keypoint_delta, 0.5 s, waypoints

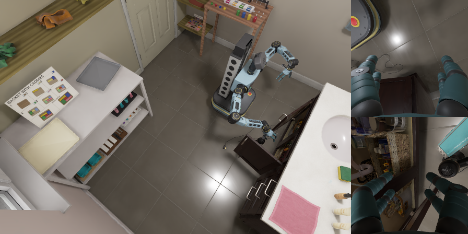R 885 1820 655, 53 79 -30, -61 60 51, 60, tips 19 -38 132, 19 38 131, -19 38 131, -19 -38 131. L 1108 1698 1299, 2 100 -5, 92 0 40, 112, tips 19 66 131, 19 -66 131, -19 -66 131, -19 66 131. Base. Camera 2210, -3 90 44, 100 3 0

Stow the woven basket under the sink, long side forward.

done
